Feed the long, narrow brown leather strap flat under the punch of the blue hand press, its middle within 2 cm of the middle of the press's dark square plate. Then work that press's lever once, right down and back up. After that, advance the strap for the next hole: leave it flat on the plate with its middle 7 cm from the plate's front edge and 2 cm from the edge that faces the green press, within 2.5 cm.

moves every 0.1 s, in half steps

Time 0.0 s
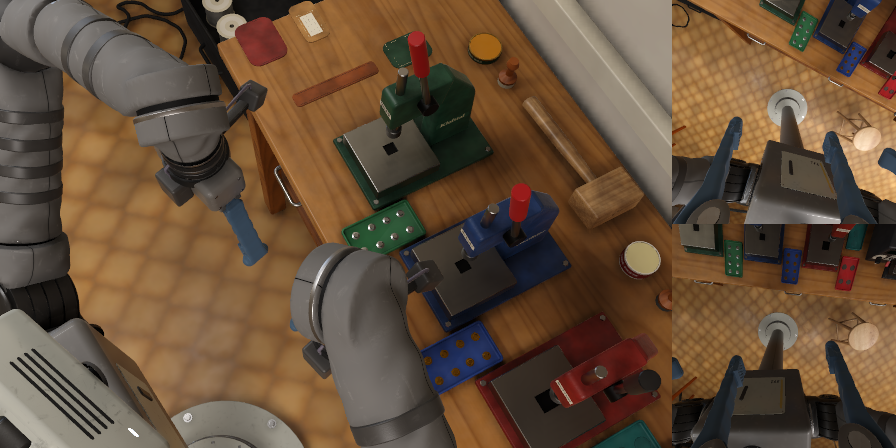C567 R505703291500600500568500426124e529666216 L467703337500600500568500426124e411674387

L500500500500500500487
L512514516492500499500
L525536542479502497471
L543560571465502490500
L556580595454504484469
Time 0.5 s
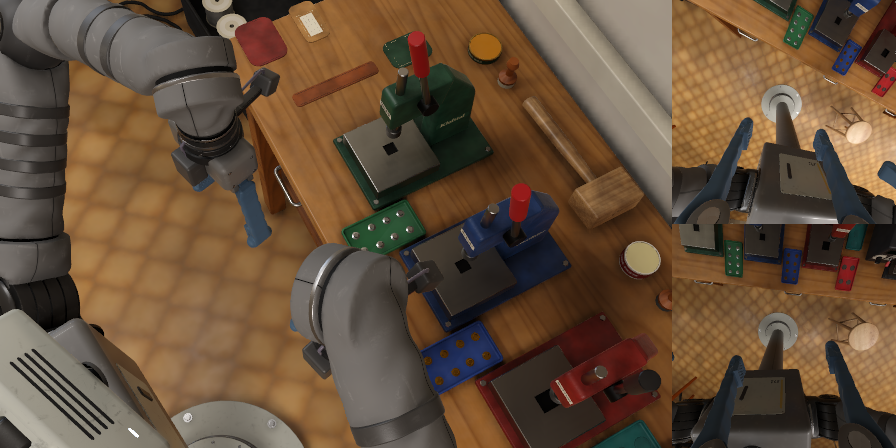C567 R505703291500600500568500426124e529666216 L472709344502599489567490426090e410680392

L560590606448500474500
L563596612446496465484
L560598615446486456500
L557600618450478451485
L552600619453470448500
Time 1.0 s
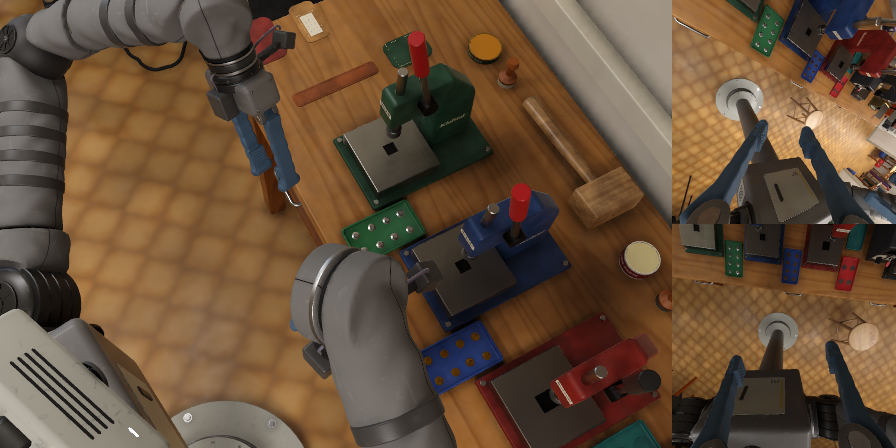C567 R505703291500600500568500426124e529666216 L484728365527585455563449441050e398710408

L549598621456462446487
L547598621461454446500
L542596622465448448487
L538596623471440451500
L535596626475436453487
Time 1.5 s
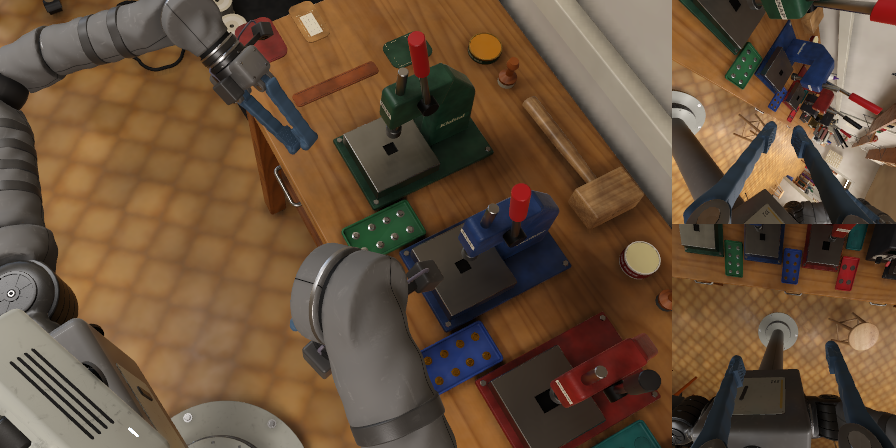C567 R505703291500600500568500426124e529666216 L494747388567556451552418477019e373732407

L532600628479430457500
L528602630484428463500
L521584606489438472500
L512554569e473498487
L505526533498480491500e488490495
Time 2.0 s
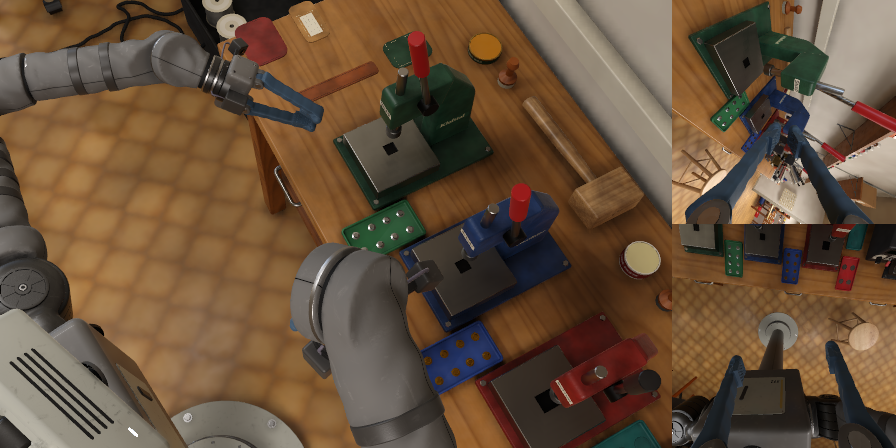C567 R505703291500600500568500426124e529666216 L499763409590536477538408504011e359737402

Le496488498
hold
L500500500500498500500
Le500488500
hold
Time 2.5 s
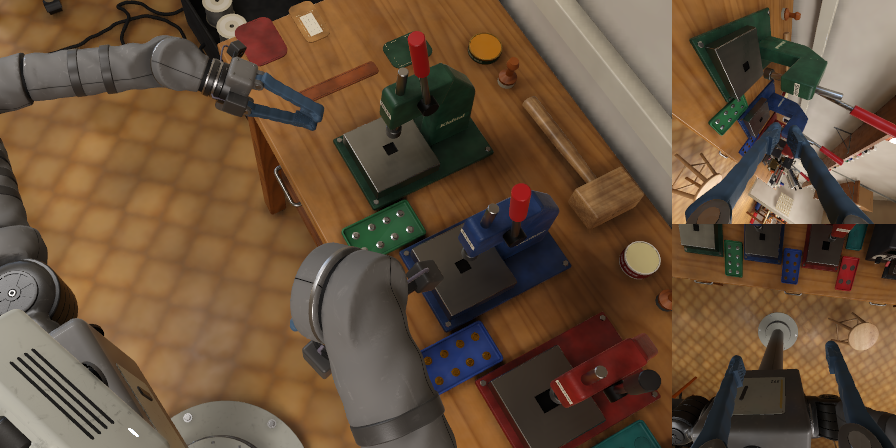C567 R505703291500600500568500426124e529666216 L499764409591535479537407505011e359735402

hold
Le501486502
hold
hold
L503516519499490498489e500490500
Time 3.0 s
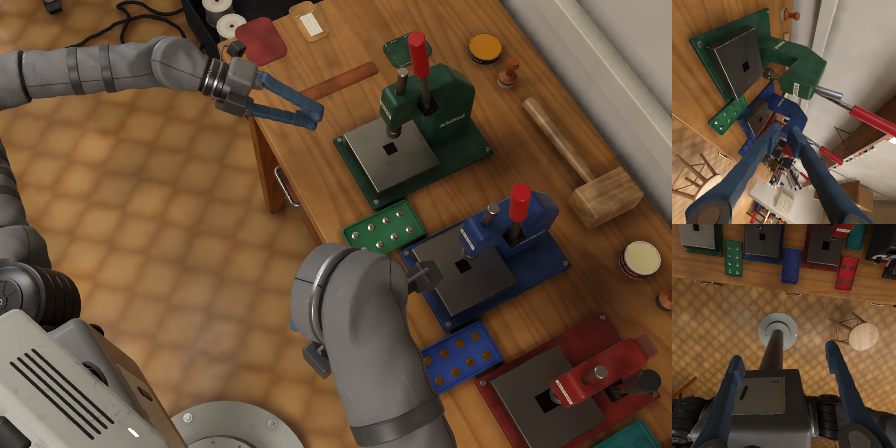C567 R505703291500600500568500426124e529666216 L499763409591535480537407505011e359733402

L509546556496468493500
L515576593496446490500
L514596614496432490500
L511604623498426494500
L507606627500422500500e570476529
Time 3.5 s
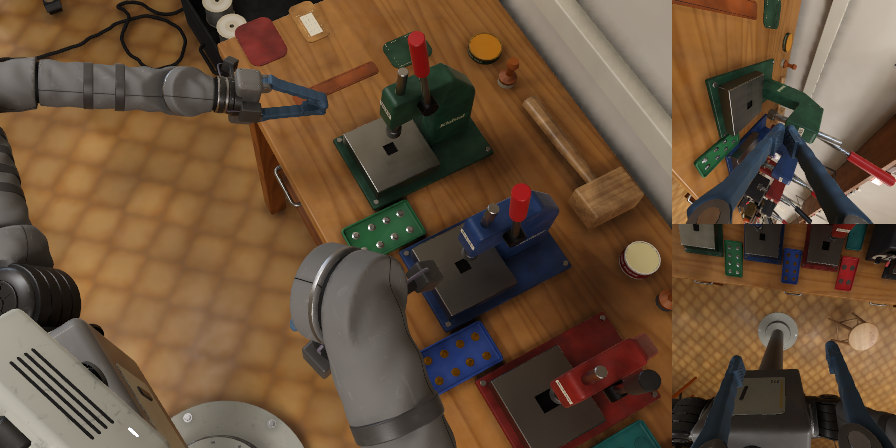C567 R505703291500600500568500426124e529666216 L502778427595530512528406519000e362732403

L500614635501420510500e590484533
L496620639501418520500e604504534
L493624633501420526500e617518534
L493620623498422531500e632516531
L492612610496428532500
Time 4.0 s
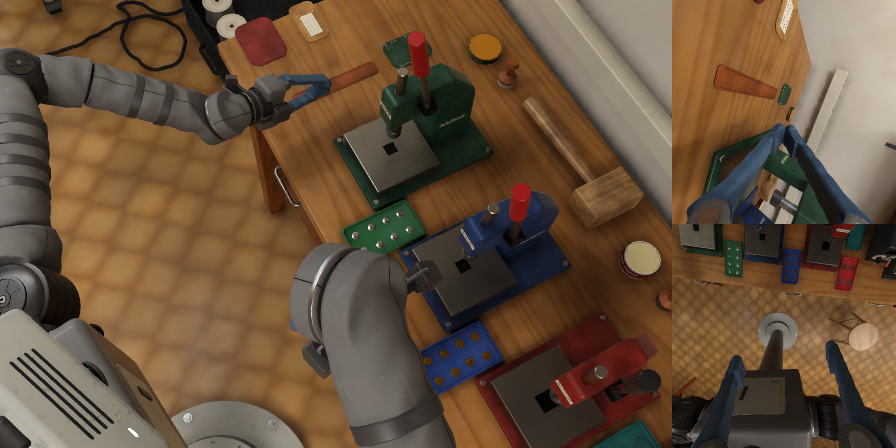C567 R505703291500600500568500426124e529666216 L502800453572540557525409533000e381731409

L494592590495438531500
L494572569495452525500
L496544541496470517500e569510504
hold
hold
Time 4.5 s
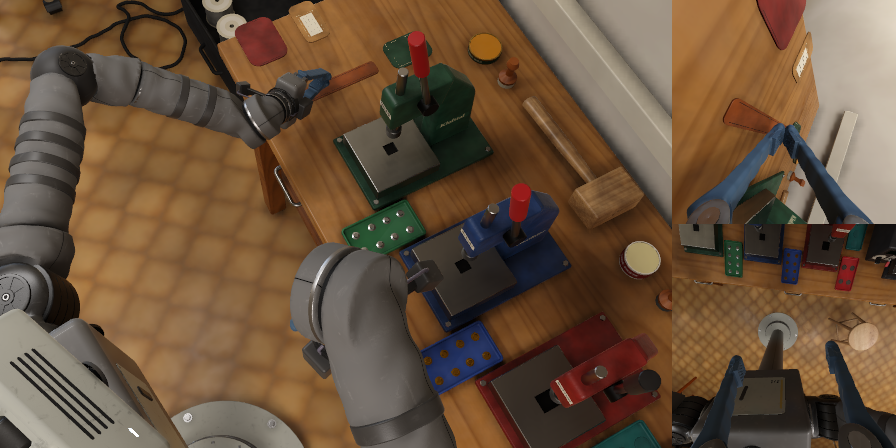C567 R505703291500600500568500426124e529666216 L502811464549550571528413541000e400733411

L501502502
hold
hold
L504514505
L507530508
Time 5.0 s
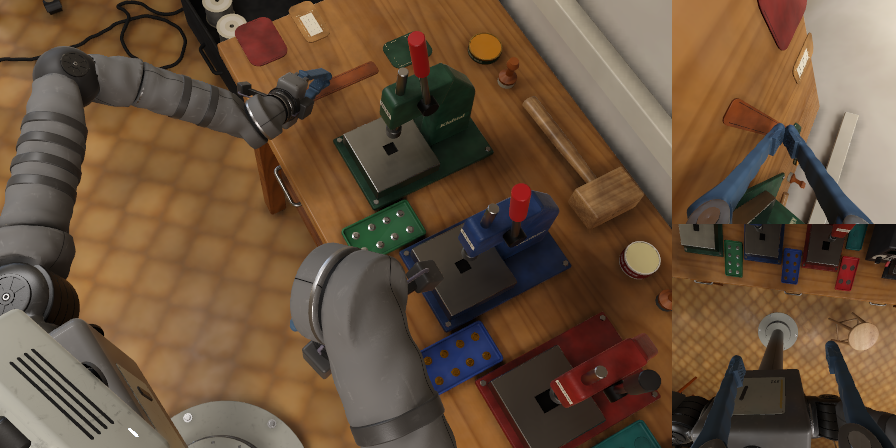C567 R505703291500600500568500426124e529666216 L502812464549550572528413542000e400733411

L511542509
L512546511
L511538509
L507532508
L493520498
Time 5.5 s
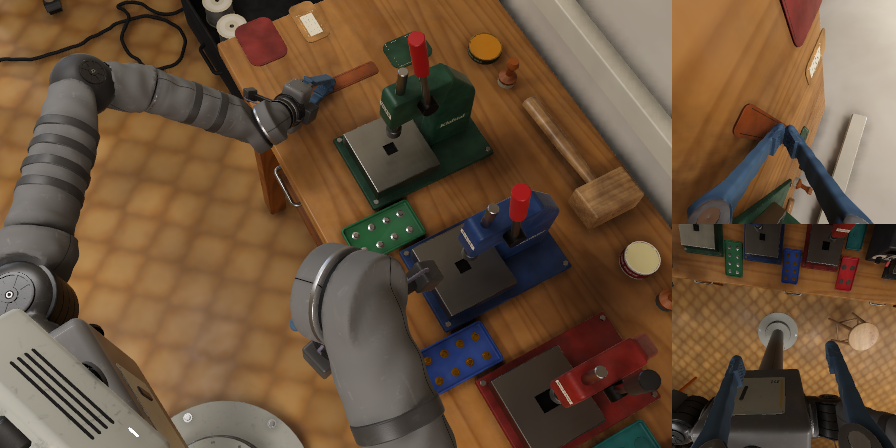C567 R505703291500600500568500426124e529666216 L504820466549550572528413541000e405737410

L477510491
L458508479
L440508470e436508500
L428508462e418514497
L418508460
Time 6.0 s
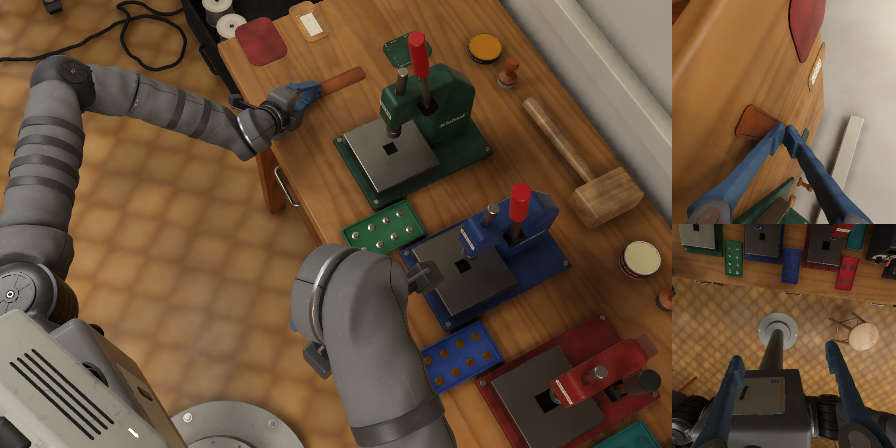C567 R505703291500600500568500426124e529666216 L495820462549549572527413541000e397739411

L414508458
L415508457
L418508457
L423508460
L434508467
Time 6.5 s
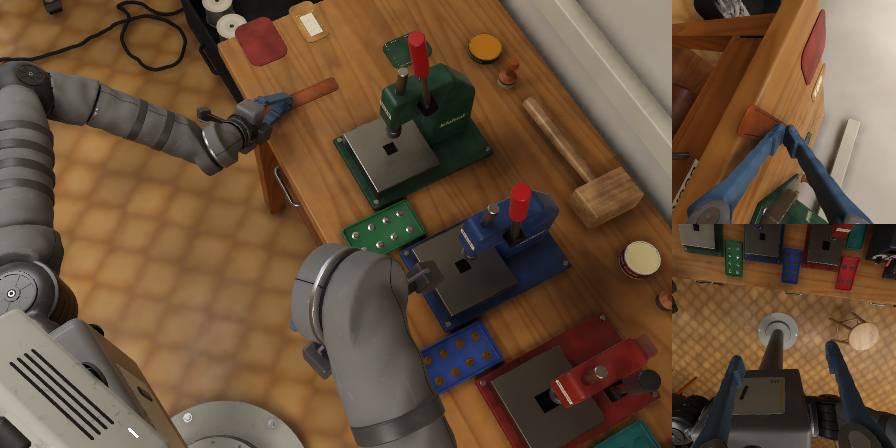C567 R505703291500600500568500426124e529666216 L480820454549549572528413541000e381740409

L448504474498500501510
L468490478500500500506
L482474476503500500516
L483464462507500496500
L477466440513500491521
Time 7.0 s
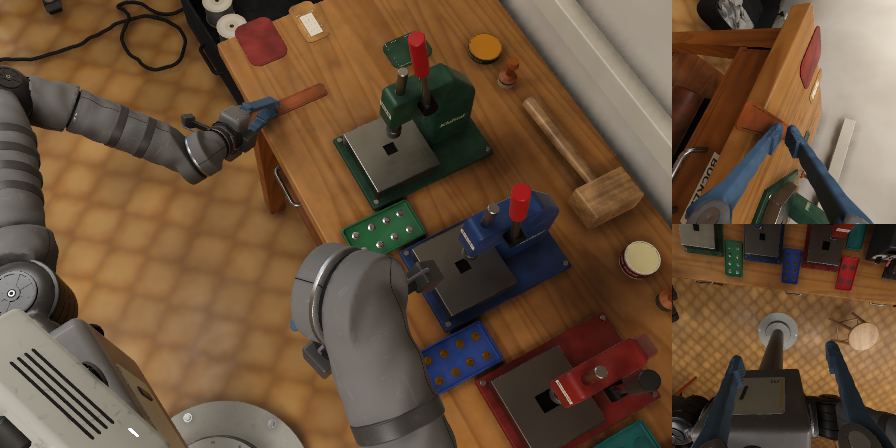C567 R505703291500600500568500426124e529666216 L474816449549548573527412539010e373739407

L464474425519500489500
L458484418522500486500
L450502421524498485500
L447522432525500483500
L445544458527500482500
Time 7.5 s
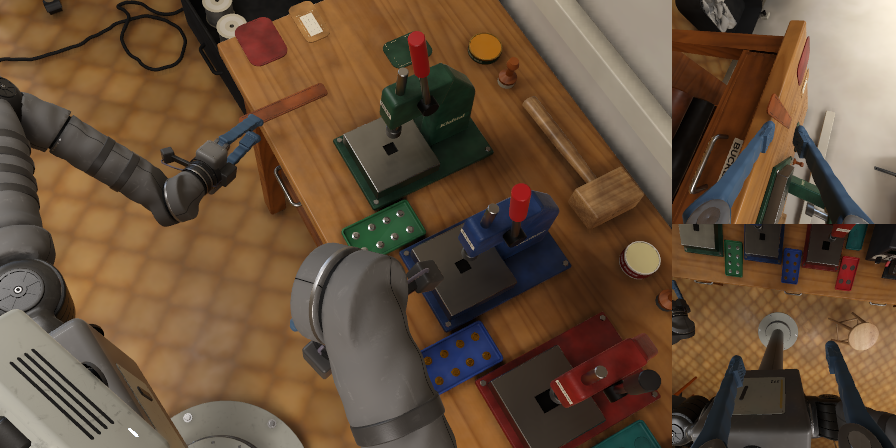C567 R505703291500600500568500426124e529666216 L465816435553532579518405526030e368743405

L449556486525500483500e509552495
L466548524519500486500
L483532554
L498516565
L506506559
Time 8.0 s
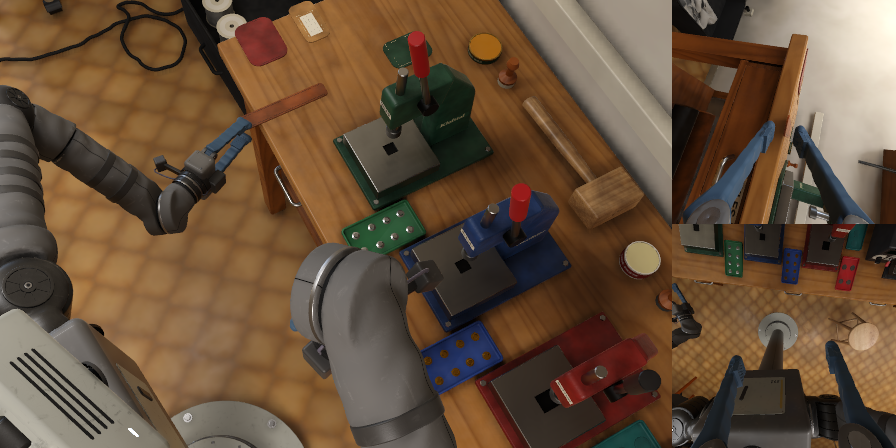C567 R505703291500600500568500426124e529666216 L460823441555519581511402516030e369750404

L504502539
hold
hold
L500500503
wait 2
L500500500500500500470
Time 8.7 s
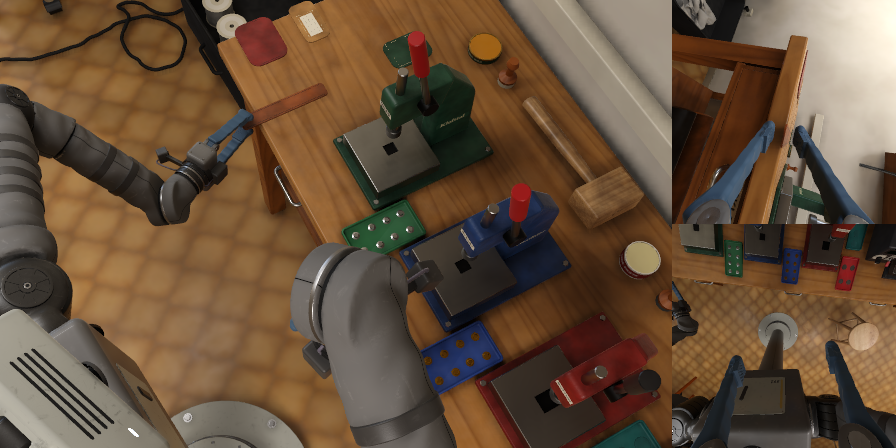C567 R505703291500600500568500426124e529666216 L460823445555519581511402516030e369749405

hold
hold
hold
hold
hold
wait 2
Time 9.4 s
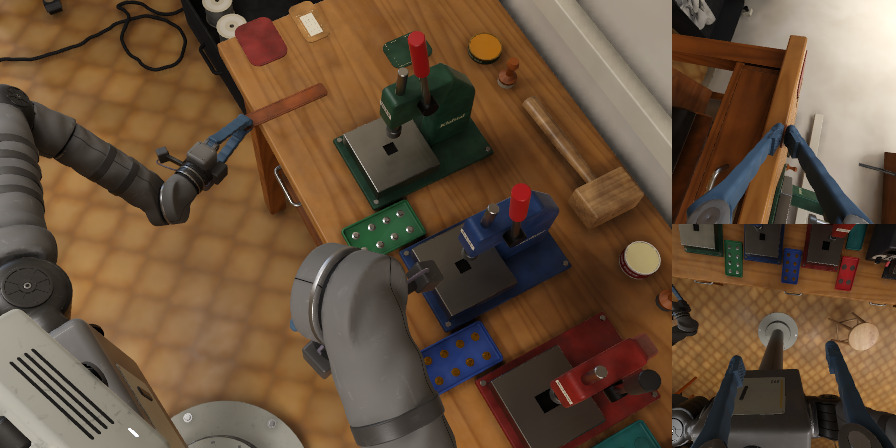C567 R505703291500600500568500426124e529666216 L460823445555519581511402516002e369749405

R519504510511510501496 L498478489506500498500
R538510520524520503489 L496454477509500495500
R560516533538534507500 L497422460515504490500
R574520539548544509485 L503406442518508487500
R582522548553552515500 L523412414516522488500
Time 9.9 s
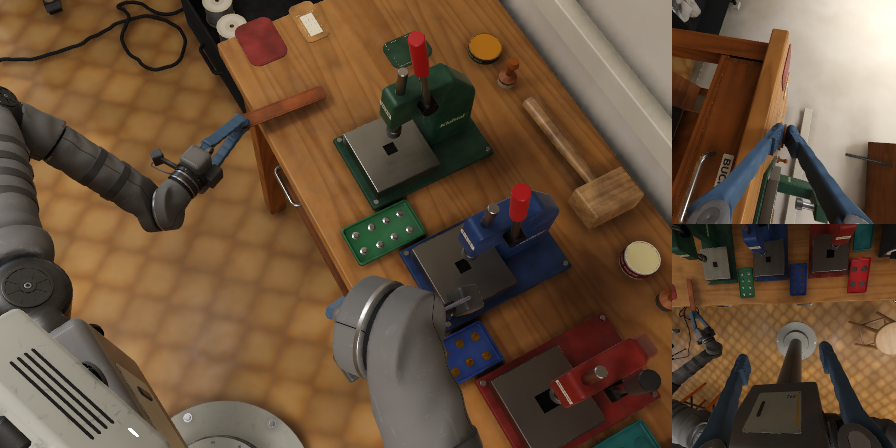C567 R514706296499598520553517417107e536673211 L460812438557511581506401509002e365748403

R586522553557558520493 L551432387513538491500
R587522554558560527500 L573454368508550493500
R583520556557562532494 L585472360505558496500
R580518555556562537500 L595482365502562499500
R577518555552562542495 L604488373500564500500
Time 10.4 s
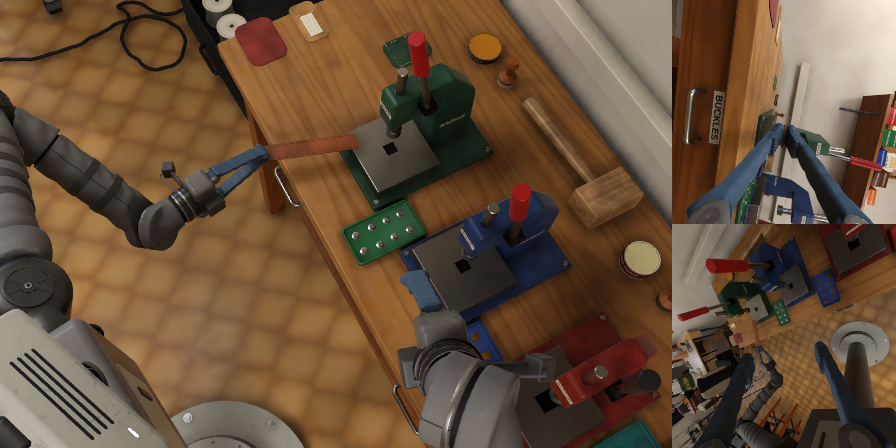C567 R531710306498583556511556418090e546692198 L474804413581505558504400503002e363747402

R574518555551560546500 L616494389500566500500e534498515
R573518556546558550494 L626500404498566501500
R570518556546558553500e517574464 L635504415500566503500
R567516559544556557494e512568471 L640506424500564503500
R565516557544554560500 L645506430500562503500
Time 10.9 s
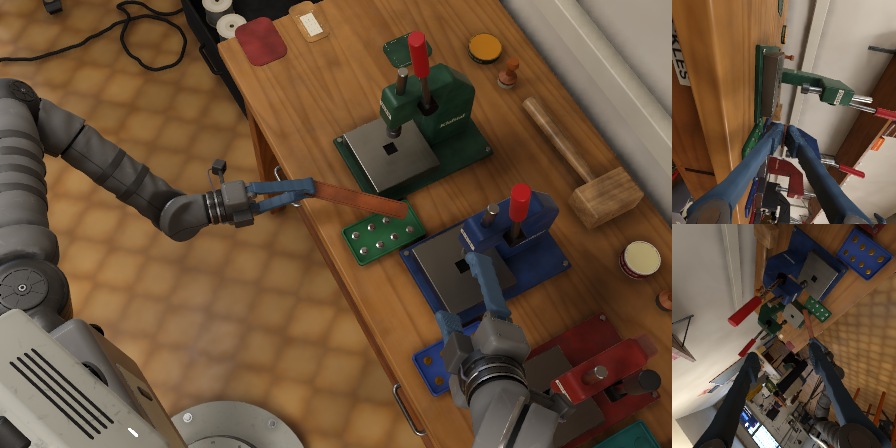C567 R545713317500561579460573444077e551708191 L498803394598505519505400501002e373747406

R564516558541552562495 L652508434501560504500
R562516560539548567500 L657508446500554506500e634498524
R560516560538546568494 L658508456500550506500e646496516
R560516560538544568500 L650508465500542506500e647494508
R557516559536544569496 L635508473501536504500e638494500
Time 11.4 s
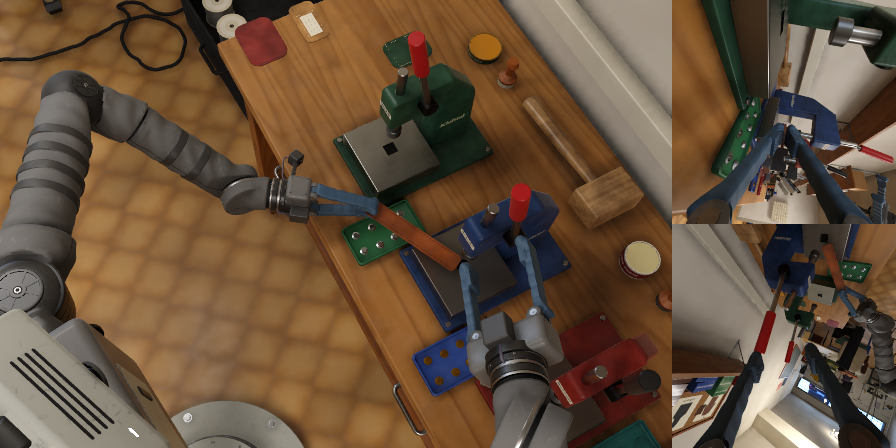C567 R557716329506539592419555482062e553719190 L528805384598508484507400499002e398747410

R551516556532538565500 L611506478501528504500e620494494
R545514551530534559500 L586504484501520502500
R537512542525528550500 L555502490501512502500
R529508533520522541500
R518506521512514526500 L511500498
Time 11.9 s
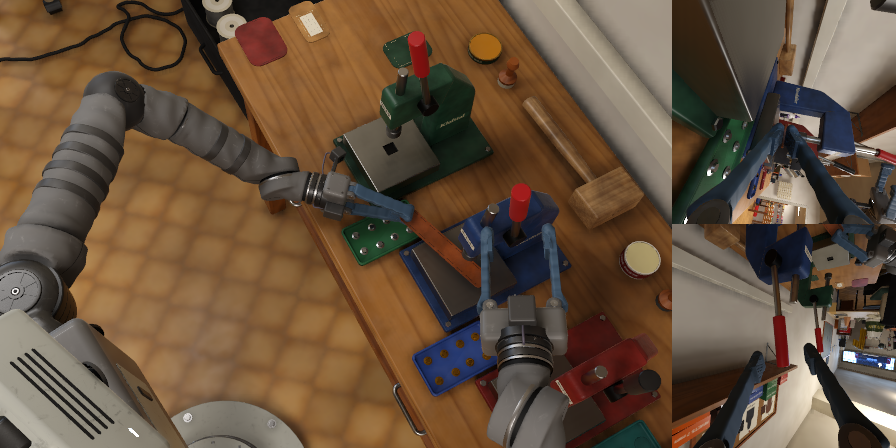C567 R565719338514526596403524508062e556726195 L542805381596509473508400497002e415746408

R510502512507508515497
hold
hold
R500500500500500500500
hold
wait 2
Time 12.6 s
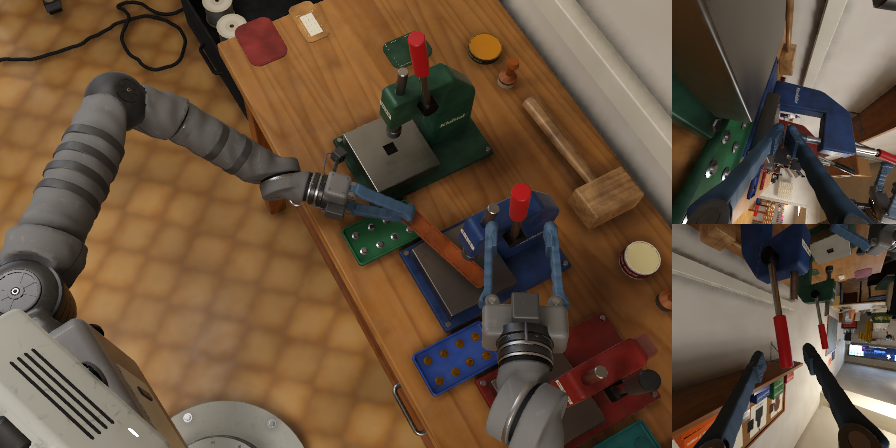C567 R566719339515524596402520510059e556728196 L542805381596509473508400497002e416746408

R503506516 L509504495
R505510533 L521508487500500503500
R505514549 L534512481
R506514556500500500497 L540514476500500506500
R507514557 L537518479502500509500
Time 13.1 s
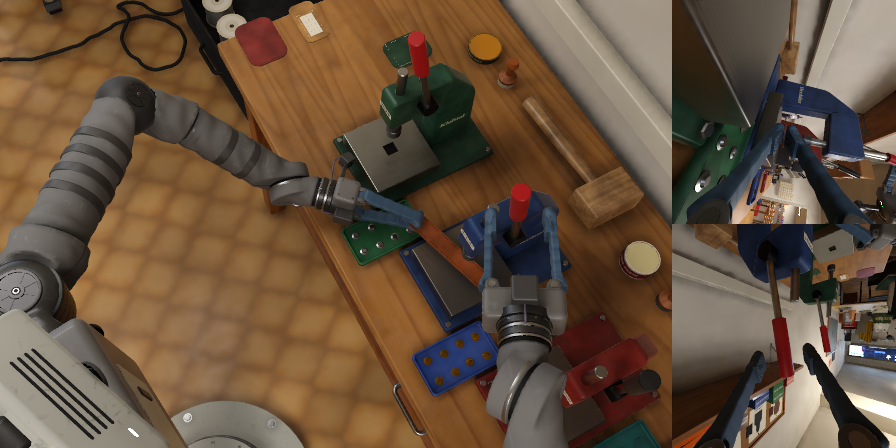C567 R567721346515524596402519510059e558729202 L547807378596511473510401497002e420748407

R509512556500500500496 L530524479503500513500
R508512549 L519526486504500517500
R504510539 L512524490504500517516
R504506526 L506518495
R502504514 L503510497
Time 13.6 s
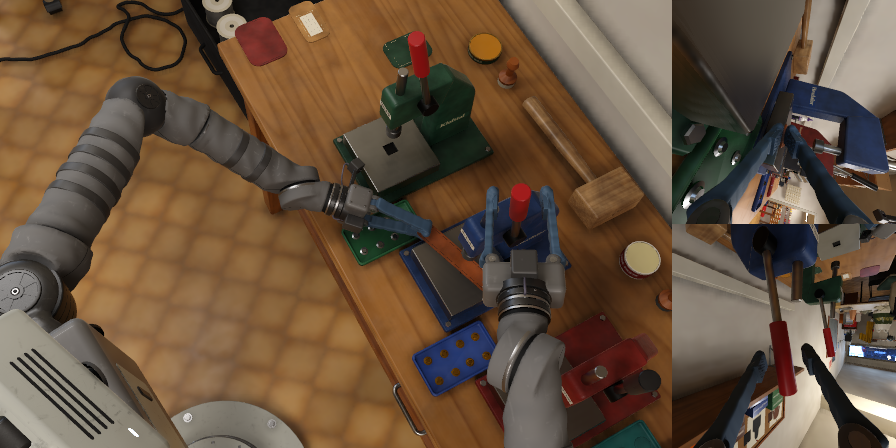C567 R569723354515525596402519510055e559729211 L550812375594520473519402495011e424747406

hold
hold
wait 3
R500500500500500500460
R500500500500500500460
R500500500500500500460
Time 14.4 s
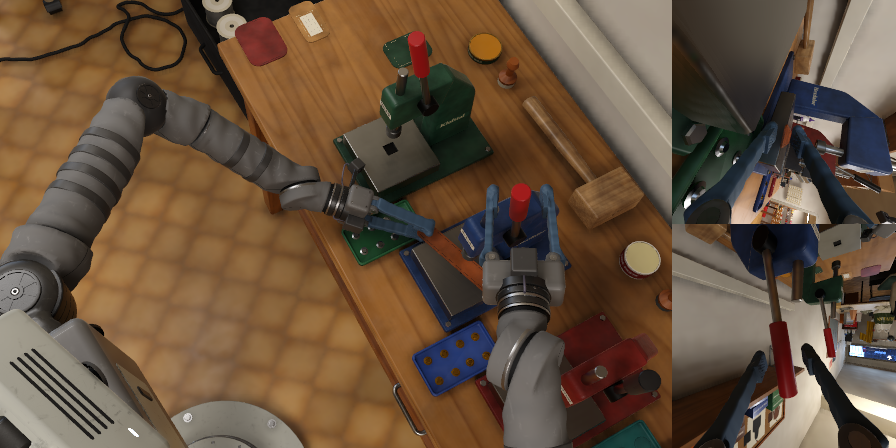C567 R569723354515524596402520510053e559730211 L550812375594521473520402494022e425747406

hold
R500500500500500500460
R500500500500500500479
hold
hold
R490502495503500492500
